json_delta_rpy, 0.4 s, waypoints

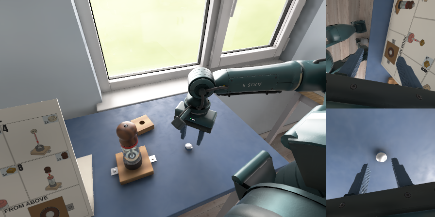R 326 -317 57, 0 -1 -100, 89 46 0, 44. L 317 150 183, -1 0 -100, 95 -30 -1, 66. Base. Head -35 40. Camera 99 -48 466, 63 -44 -64, -57 -82 0

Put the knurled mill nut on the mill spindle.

{"right": {"position": {"x": 0.4, "y": 2.8, "z": -41.6}, "rotation": {"roll": 0.0, "pitch": 0.0, "yaw": -0.2}}, "left": {"position": {"x": 0.1, "y": 0.0, "z": -0.1}}}
